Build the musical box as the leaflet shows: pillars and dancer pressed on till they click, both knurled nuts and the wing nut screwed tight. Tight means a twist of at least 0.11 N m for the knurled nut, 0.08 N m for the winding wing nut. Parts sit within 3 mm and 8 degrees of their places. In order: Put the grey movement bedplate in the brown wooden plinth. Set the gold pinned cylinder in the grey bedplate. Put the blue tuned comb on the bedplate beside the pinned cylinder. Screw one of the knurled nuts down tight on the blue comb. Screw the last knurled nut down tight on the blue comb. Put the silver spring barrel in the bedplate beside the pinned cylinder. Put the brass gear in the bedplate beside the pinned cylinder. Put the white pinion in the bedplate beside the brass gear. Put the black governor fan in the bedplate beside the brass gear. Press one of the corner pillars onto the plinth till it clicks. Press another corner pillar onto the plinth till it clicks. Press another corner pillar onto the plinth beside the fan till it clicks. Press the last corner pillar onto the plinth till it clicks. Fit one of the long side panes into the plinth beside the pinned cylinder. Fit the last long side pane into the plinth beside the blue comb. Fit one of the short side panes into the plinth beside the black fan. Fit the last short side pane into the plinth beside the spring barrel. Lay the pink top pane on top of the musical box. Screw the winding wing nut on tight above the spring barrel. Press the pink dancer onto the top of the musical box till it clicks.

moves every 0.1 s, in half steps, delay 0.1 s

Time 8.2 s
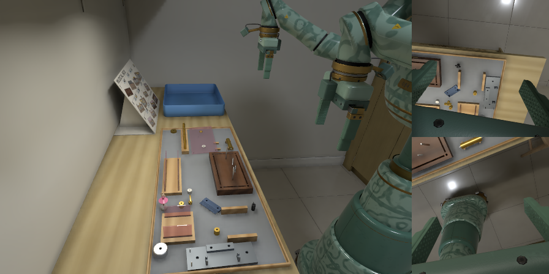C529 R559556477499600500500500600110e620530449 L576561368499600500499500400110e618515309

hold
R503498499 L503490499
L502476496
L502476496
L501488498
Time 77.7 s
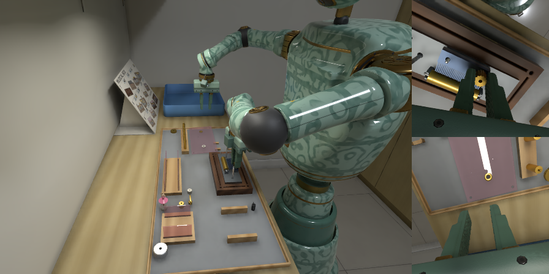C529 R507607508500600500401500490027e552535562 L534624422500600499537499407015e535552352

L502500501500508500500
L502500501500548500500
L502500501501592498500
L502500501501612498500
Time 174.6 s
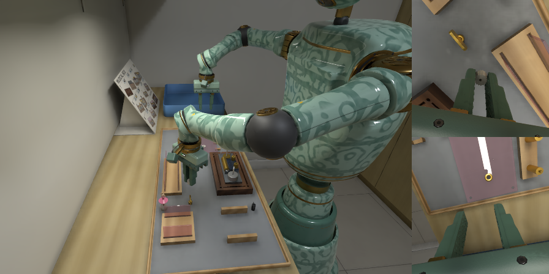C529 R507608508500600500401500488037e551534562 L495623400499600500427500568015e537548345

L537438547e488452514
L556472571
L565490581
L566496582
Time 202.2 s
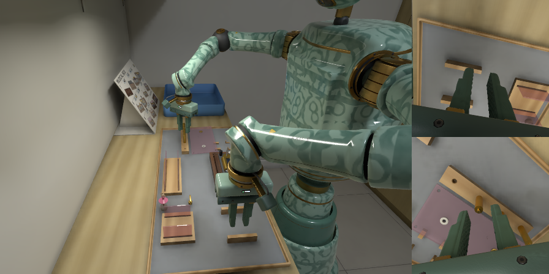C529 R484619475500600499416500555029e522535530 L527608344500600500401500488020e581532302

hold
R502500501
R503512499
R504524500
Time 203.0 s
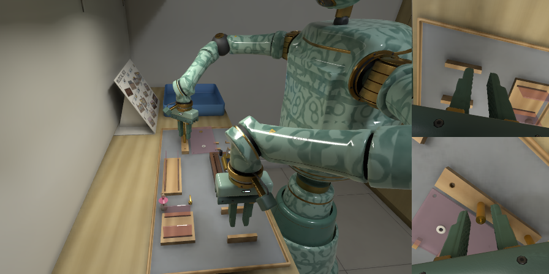C529 R485627475500600500416500555029e522539529 L527608344500600500401500488020e581531302

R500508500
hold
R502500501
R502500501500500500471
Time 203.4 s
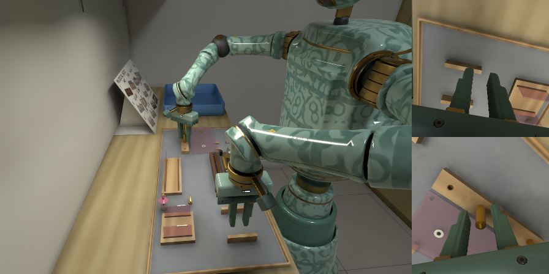C529 R485629475500600499416500555029e522541528 L527608344500600500401500488020e581531302

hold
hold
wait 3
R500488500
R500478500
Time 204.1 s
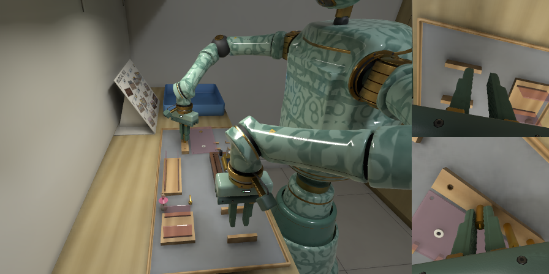C529 R485629475500600499416500555011e522541528 L527608344500600500401500488020e581531302

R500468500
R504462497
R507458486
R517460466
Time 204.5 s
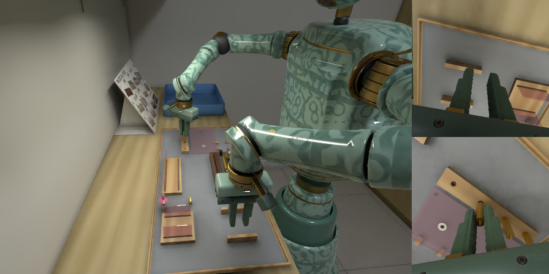C529 R485623475499600499416500555012e522538529 L527608344500600500401500488020e581531302

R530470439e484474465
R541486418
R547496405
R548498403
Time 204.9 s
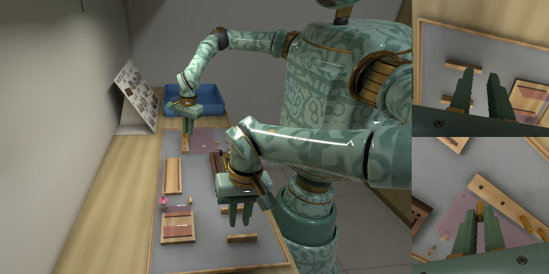C529 R491617463500600500416500555011e519533523 L527608344500600500401500488020e581532302

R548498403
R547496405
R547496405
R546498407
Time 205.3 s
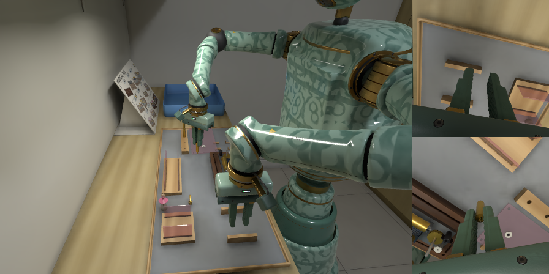C529 R501617442500600500416500555011e515532507 L527608344500600500401500488020e581532302

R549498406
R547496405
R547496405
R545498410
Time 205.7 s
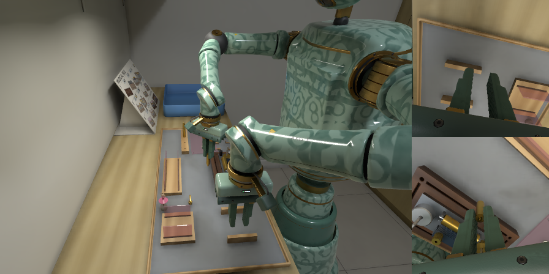C529 R511616422500600500416500555011e515533488 L527608344500600500401500488020e581532302

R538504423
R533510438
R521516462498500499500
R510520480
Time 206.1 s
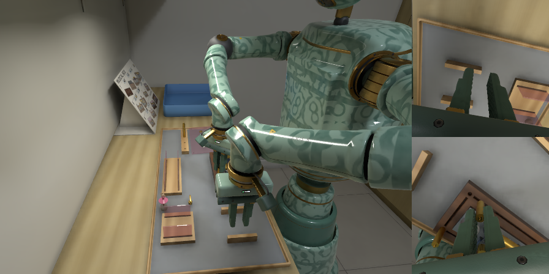C529 R519618405500600500416499555011e518535471 L527608344500600500401500488020e581532302

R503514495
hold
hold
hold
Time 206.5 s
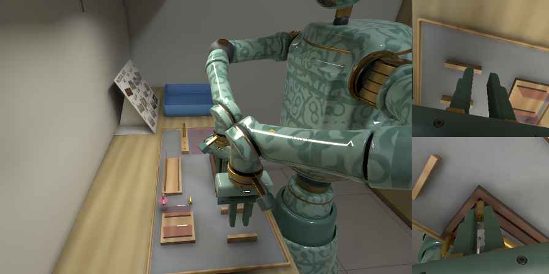C529 R520620402500600500416500555011e519538469 L527608344500600500401500488020e581532302

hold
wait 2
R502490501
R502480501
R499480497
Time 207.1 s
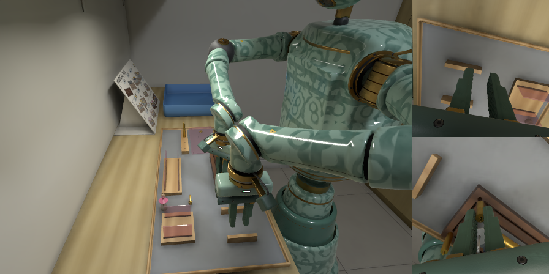C529 R521619402500600500416500555011e519537469 L527608344500600500401500488020e581532302

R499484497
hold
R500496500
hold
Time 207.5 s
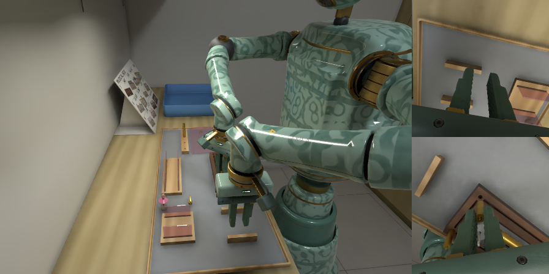C529 R520616402500600500416500555011e519535469 L527608344500600500401500488020e581532302

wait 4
R500500500
R502502501
R502504501
R502506501
R500508500
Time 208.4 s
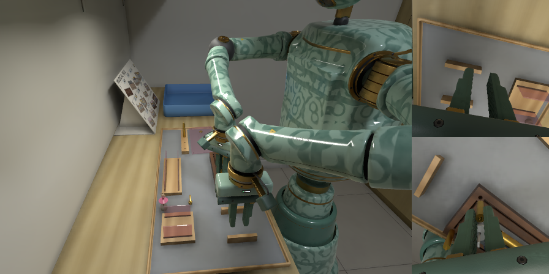C529 R520617402500600500416500555011e519535469 L527608344500600500401500488020e581532302

R500508500
R502508501
R502508501
R502508501
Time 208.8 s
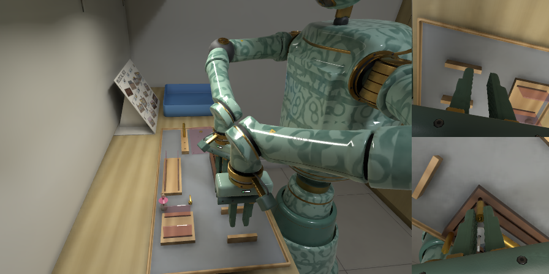C529 R520619402500600500416500555011e519537469 L527608344500600500401500488020e581532302

R500508500
R500506500
R502506501
R502508501
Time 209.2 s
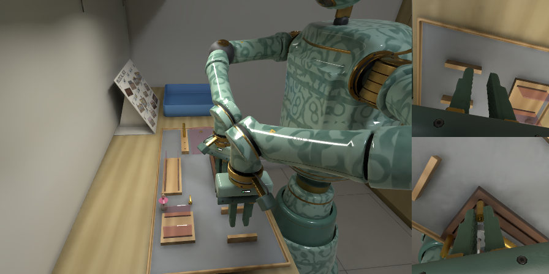C529 R520621402500600500416500555011e519538469 L527608344500600500401500488020e581532302

R500508500
R500508500
hold
hold
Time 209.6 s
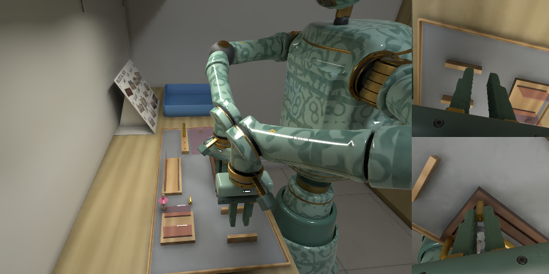C529 R520622402500600500416500555011e519539468 L527608344500600500401500488020e581532302

hold
R502506501
R502508501
R500512500
R500514500
R502516501
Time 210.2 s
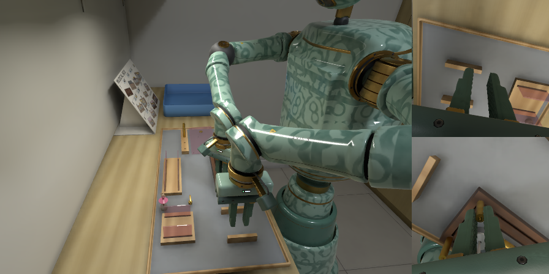C529 R520623402500600500416500555011e519539468 L527608344500600500401500488020e581532302

R502516501
hold
R501506503
R501504503
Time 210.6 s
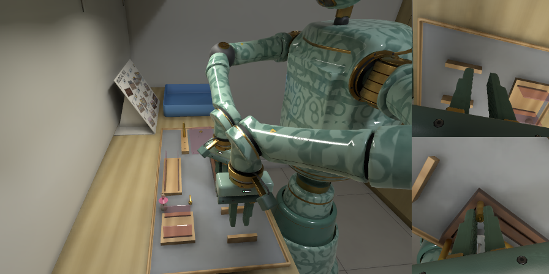C529 R520624402500600500416500555011e520540468 L527608344500600500401500488020e581532302

R502502501
hold
hold
R500500500
hold
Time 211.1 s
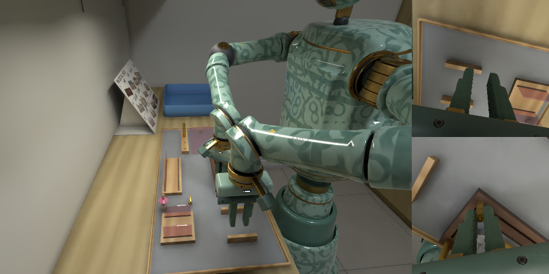C529 R520624402500600500416500555011e519540468 L527608344500600500401500488020e581532302

hold
hold
hold
R502500501499500502510
hold
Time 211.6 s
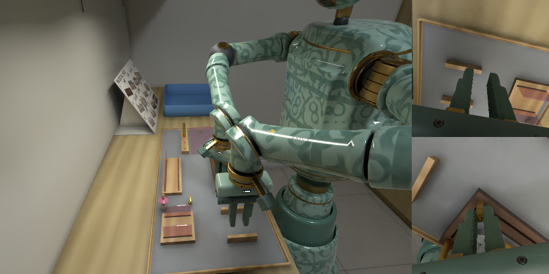C529 R520624402500600500416500555016e520540468 L527608344500600500401500488020e581532302

R500498500500500500500
hold
hold
hold
R501484503
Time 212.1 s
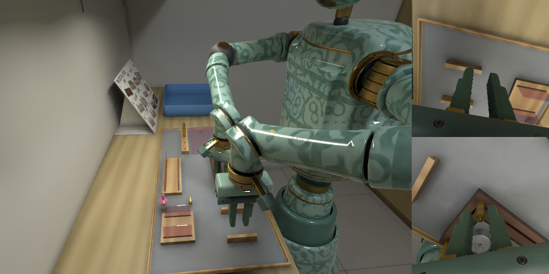C529 R520624402500600500416500555021e519540468 L527608344500600500401500488020e581532302

R499466506501500498500
R488454528
R479454552
R469470576
